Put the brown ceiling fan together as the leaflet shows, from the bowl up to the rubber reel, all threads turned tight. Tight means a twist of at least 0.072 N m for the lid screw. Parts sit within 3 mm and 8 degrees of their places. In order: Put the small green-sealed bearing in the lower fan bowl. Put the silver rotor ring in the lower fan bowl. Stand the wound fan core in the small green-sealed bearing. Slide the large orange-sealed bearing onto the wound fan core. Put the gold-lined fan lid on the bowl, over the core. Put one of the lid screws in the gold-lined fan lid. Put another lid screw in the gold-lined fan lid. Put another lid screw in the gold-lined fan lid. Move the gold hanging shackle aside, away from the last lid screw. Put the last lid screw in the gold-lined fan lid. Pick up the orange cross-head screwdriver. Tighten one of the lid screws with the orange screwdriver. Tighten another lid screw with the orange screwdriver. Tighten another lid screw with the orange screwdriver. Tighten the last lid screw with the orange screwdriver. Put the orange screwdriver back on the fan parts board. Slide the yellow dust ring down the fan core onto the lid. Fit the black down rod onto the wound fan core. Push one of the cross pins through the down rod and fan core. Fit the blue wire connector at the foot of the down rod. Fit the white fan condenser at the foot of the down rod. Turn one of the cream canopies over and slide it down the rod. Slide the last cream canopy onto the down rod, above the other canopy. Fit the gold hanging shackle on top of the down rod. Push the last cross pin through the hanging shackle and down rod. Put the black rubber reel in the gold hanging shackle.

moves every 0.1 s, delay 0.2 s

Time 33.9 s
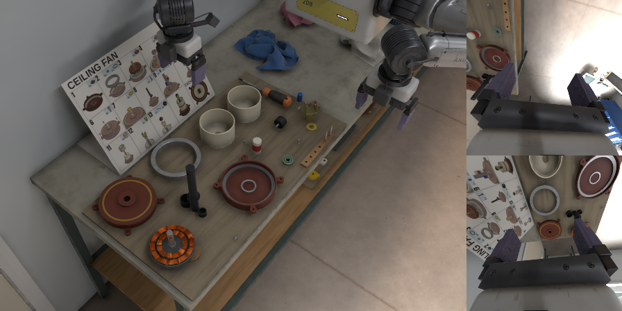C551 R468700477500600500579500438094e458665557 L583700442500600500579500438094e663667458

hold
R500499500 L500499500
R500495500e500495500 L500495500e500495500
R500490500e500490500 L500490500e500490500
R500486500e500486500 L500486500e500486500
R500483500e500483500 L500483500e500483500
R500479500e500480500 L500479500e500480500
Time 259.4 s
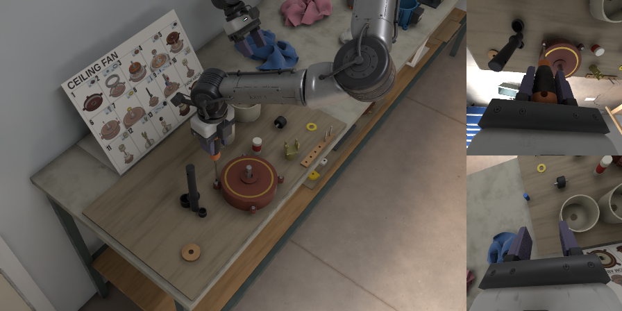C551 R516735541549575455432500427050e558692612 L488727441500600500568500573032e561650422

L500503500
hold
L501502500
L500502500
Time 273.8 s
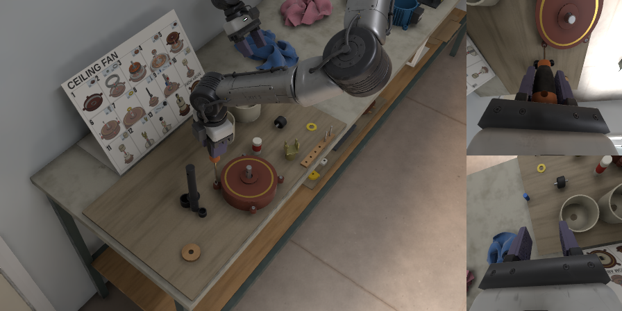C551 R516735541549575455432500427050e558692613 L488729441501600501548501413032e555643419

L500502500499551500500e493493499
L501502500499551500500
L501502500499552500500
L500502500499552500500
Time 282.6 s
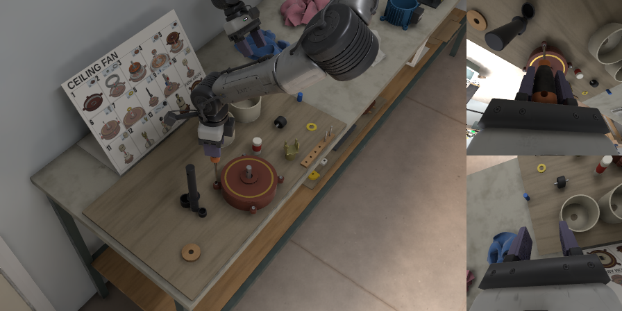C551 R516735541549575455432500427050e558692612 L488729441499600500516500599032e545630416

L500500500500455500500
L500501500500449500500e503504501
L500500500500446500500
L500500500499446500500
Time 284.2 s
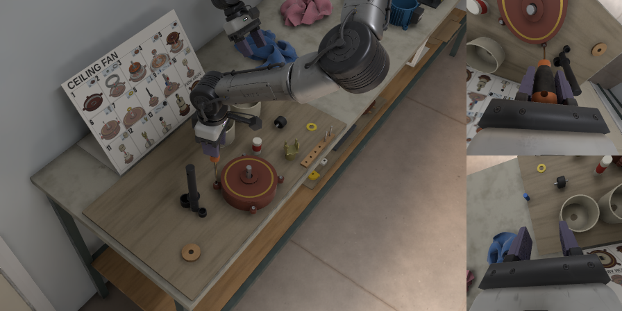C551 R516735541549575455432500427050e557692613 L488729441501600499475500403032e553639418

L500500500500446500500e503505502
L500501500500446500500
L500500500500446500500
L501500500500447500500
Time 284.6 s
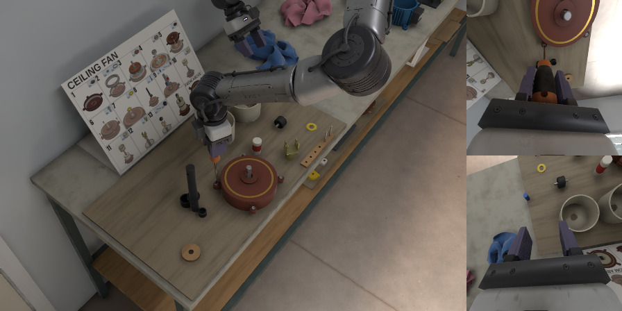C551 R516735541549575455432500427050e558692612 L488729441501600500555500416032e555642419

L501500500499450500500
L500500500499461500500e503503501
L500500499500474500500
L500502499500487500500
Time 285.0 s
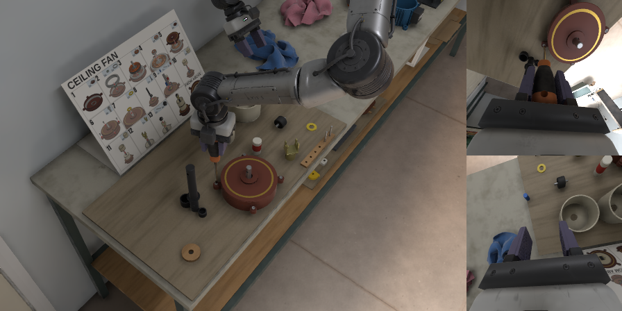C551 R516735541549575455432500427050e558692612 L488729441500600500598500479032e557646420

L500503500500498500500
L500503500499508500500
L501503500499518500500
L501502500500532500500
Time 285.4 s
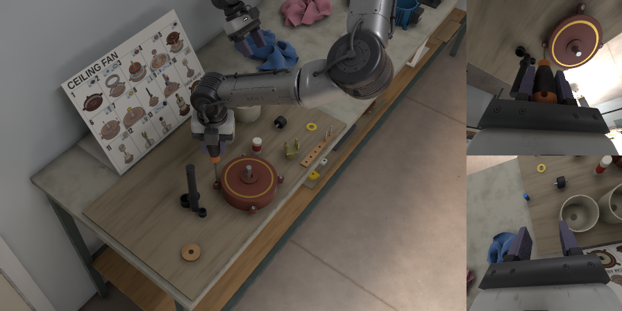C551 R516735541549575455432500427050e558692612 L488729441500600501600500493032e558646420

L501502500500544500500
L501502500500549500500
L500502500499551500500e493492498
L500502500499551500500
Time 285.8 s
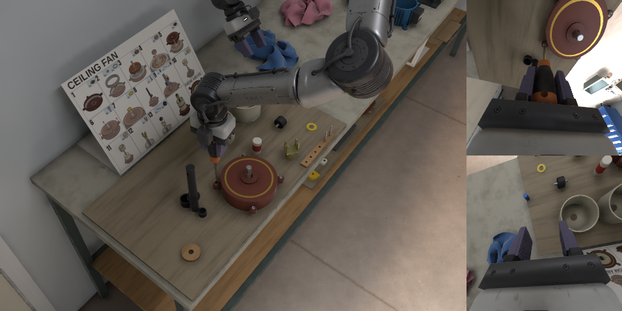C551 R516735541549575455432500427050e558692612 L488729441500600501583500444032e557645420

L500502500500551500500
L501502500500552500500
L501502500499552500500
L500502500499552500500e493493498
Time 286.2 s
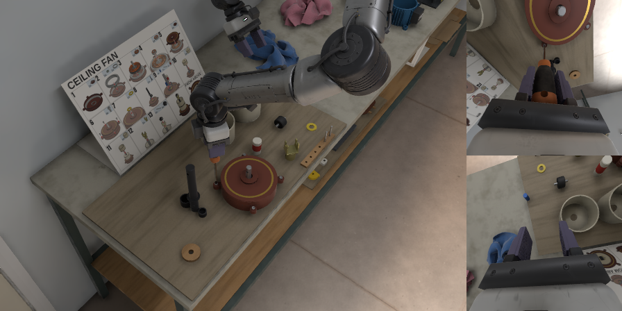C551 R516735541549574455432500427050e557692612 L488729441500600501522501402032e554642419

L500502500499552499500
L500502500499551500500
L501502500499551500500
L501502499500552500500
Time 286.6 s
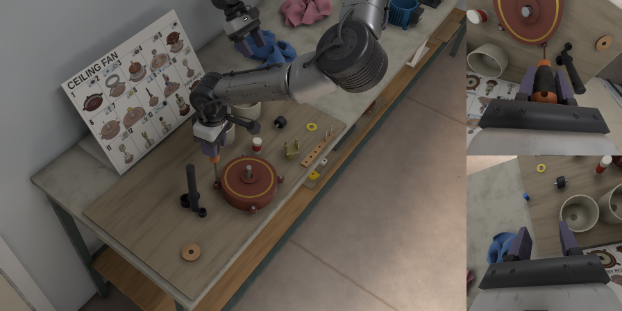C551 R516735541549575455432500427050e557692613 L488729441501600500447500415032e552639418

L500502499500552500500
L500502500499551500500e493493499
L500502500499551500500
L500502500499551500500
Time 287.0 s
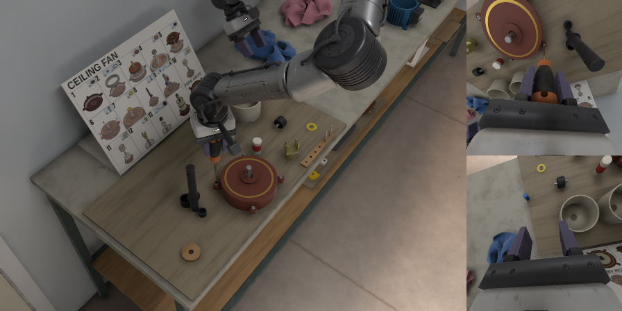C551 R516735541549575455432500427050e558692612 L488729441500600500403500477032e551637417

L501502500499552500500
L501502500499552500500
L500502499499551500500e493493499
L500502500499551500500
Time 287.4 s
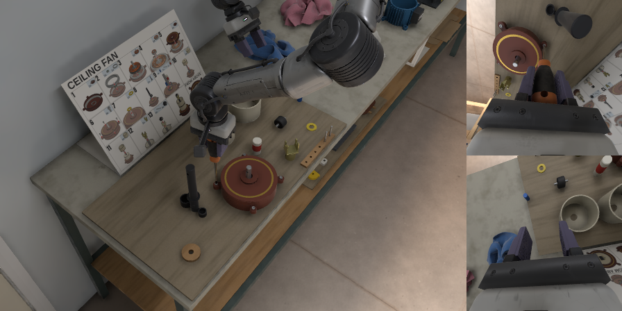C551 R516735541549575455432500427050e558692612 L488729441500600500414500551032e548634417

L500502500499551500500
L501502500500551500500
L501502499500548500500
L501502499500537500500
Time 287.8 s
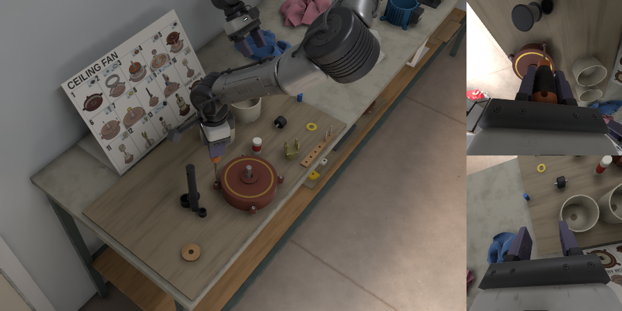C551 R516735541549575455432500427050e558692612 L488730441500600500473500596032e546631416

L500502500499525500500
L500502500499513500500
hold
hold
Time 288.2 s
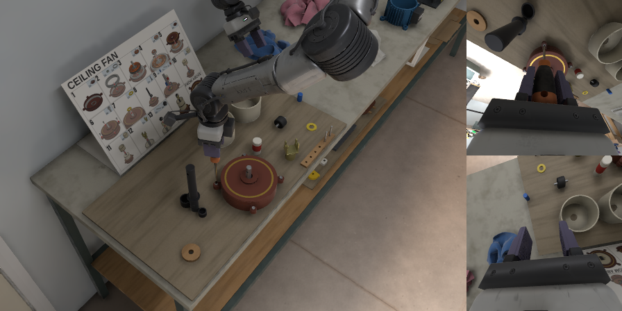C551 R516735541549575455432500427050e558692612 L488730441500600500519500598032e545630416

L501500500499498500500
L501499500499494500500
L500498499500488500500
L500498499500481500500e500499500
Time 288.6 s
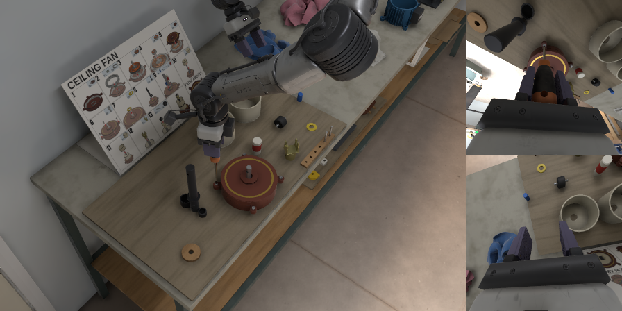C551 R516735541549575455432500427050e558692612 L488730441499600500520500598032e545630416

L500499499499470500500
L500500500500459500500
L500501500500453500500
L500500500500452500500
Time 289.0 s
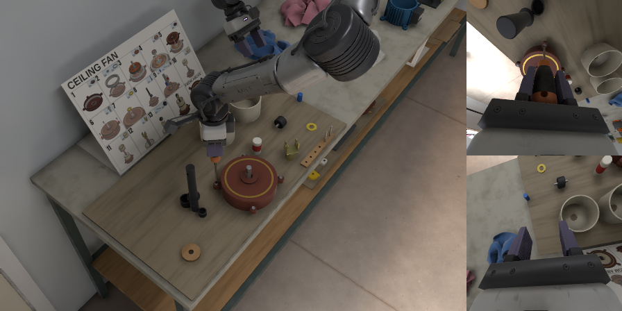C551 R516735541549575455432500427050e558692612 L488729441499600499482501598032e545630416

L500500500500451500500e503504500
L500500500499451500500
L500500500499451500500
L500500500500451500500
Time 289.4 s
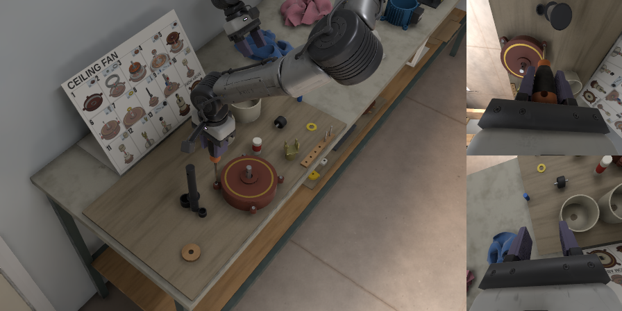C551 R516735541549575455432500427050e557692612 L488729441500600500420500560032e548633416

L501500500500451500500
L500500500499451500500
L500500500499451500500e503504501
L500500500500450500500
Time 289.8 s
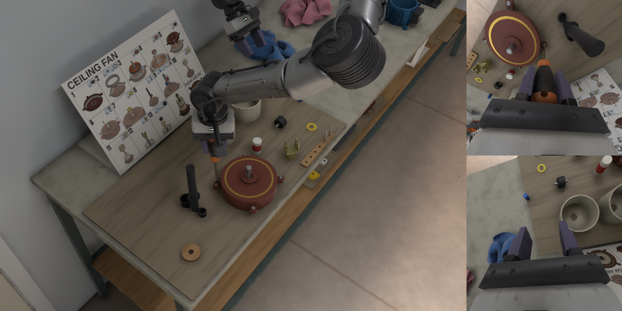C551 R516735541549575455432500427050e558692613 L488729441500600499401500490032e550635417

L500500500500450500500
L500500500500451500500
L500500500500452500500e503504501
L500500500500455500500
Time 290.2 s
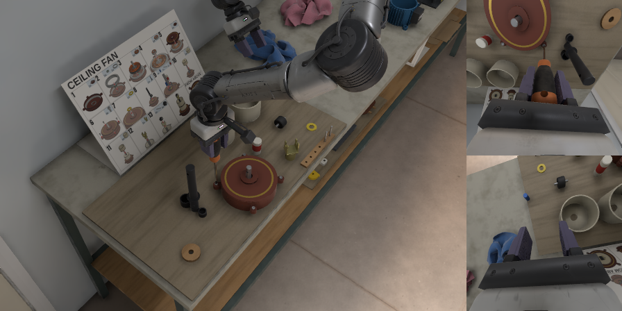C551 R516735541549575455432500427050e558692612 L488729441501600499428500430032e551638417

L500500500500465500500
L501501500500477500500
L500502500500488500500
L500503500499498500500
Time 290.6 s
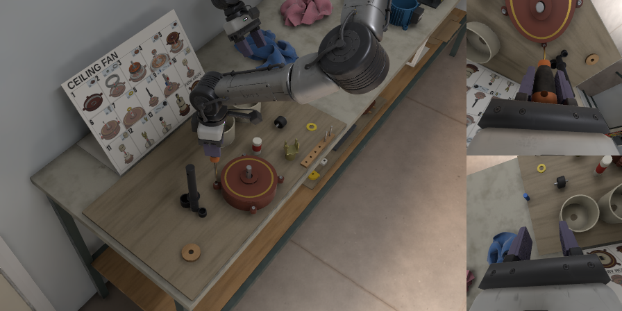C551 R516735541549575455432500427050e558692612 L488729441501600500489500401032e553640418

L500503500499508500500
L501503499500517500500
L501503499500529500500
L501502500499540500500
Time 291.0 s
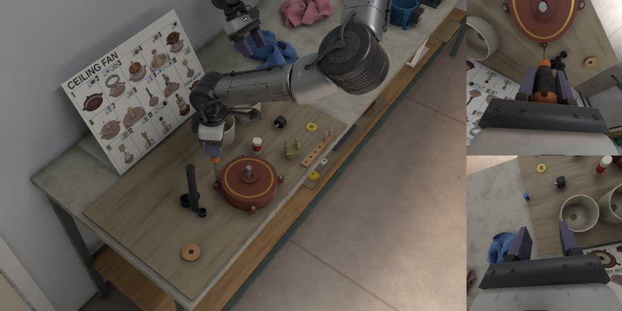C551 R516735541549575455432500427050e558692613 L488729441501600500491500400032e553640418

L501502500499546500500e494493499
L500502500499547500500
L500502500500546500500
L500502500499544500500
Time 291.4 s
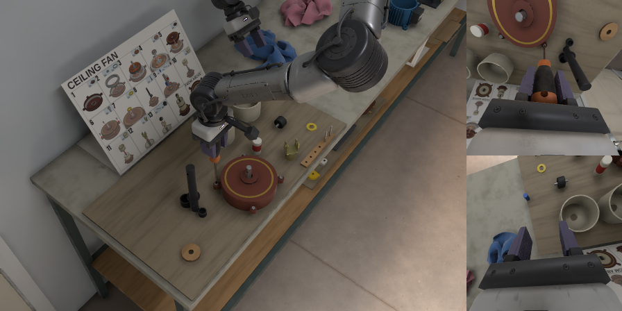C551 R516735541549574455432500427050e558692612 L488730441500600500434500425032e552638418

L501502500499535500500
L501502500499523500500
L501502499500512500500
hold
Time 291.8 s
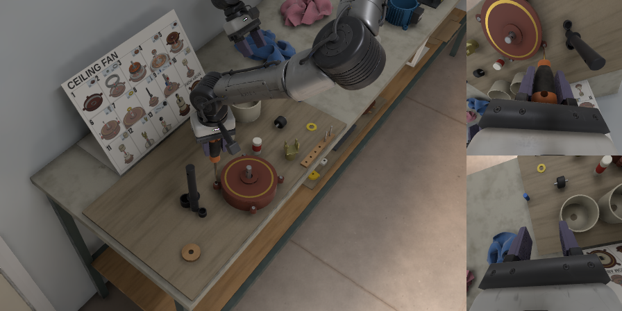C551 R516735541549575455432500427050e557692612 L488730441500600499404500473032e550637417

hold
hold
L500502500499507500500
L500502500499515500500
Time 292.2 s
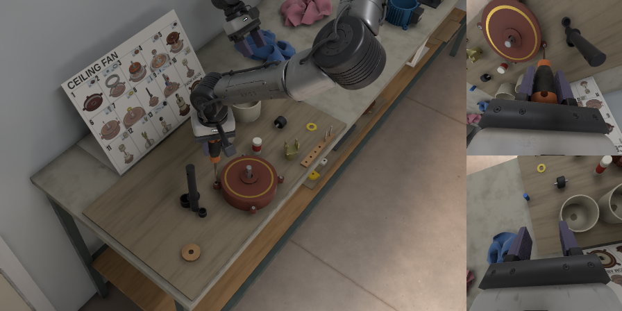C551 R516735541549575455432500427050e557692612 L488730441500600500402500479032e550636417

L500502500499525500500
L501502500500532500500e495495499
L501502499500529500500
L501502500499520500500
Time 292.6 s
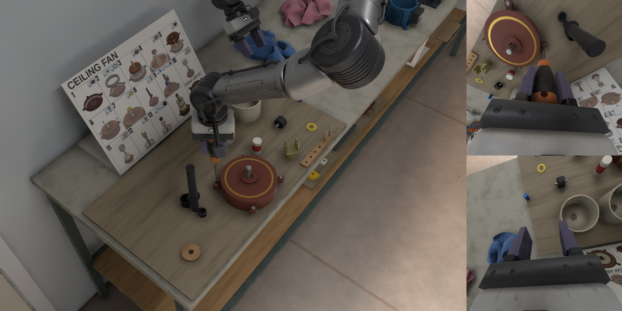C551 R516735541549575455432500427050e557692613 L488730441500600500400500507032e550636417

L501502500499510500500
hold
hold
hold
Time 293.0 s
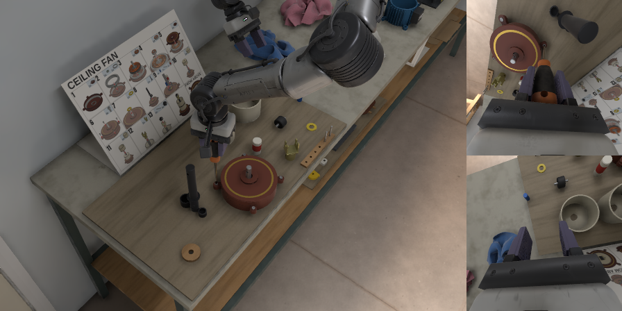C551 R516735541549575455432500427050e558692612 L488730441500600499405500530032e548634417

hold
L500502500499507500500
L500502500499515500500
L501502500500525500500
L501502499500532500500
L501502500499528500500
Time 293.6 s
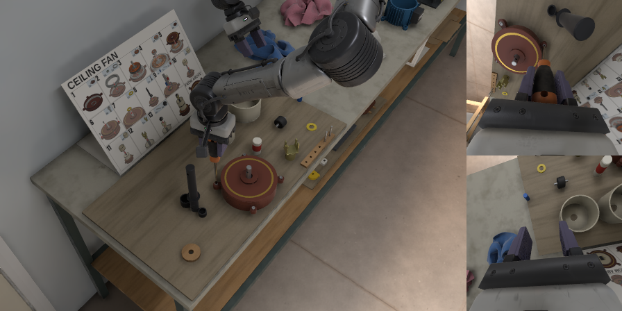C551 R516735541549575455432500427050e558692612 L488730441500600499409500541032e548634417

L500502500499520500500
L500502499500511500500
hold
L501502500499502500500
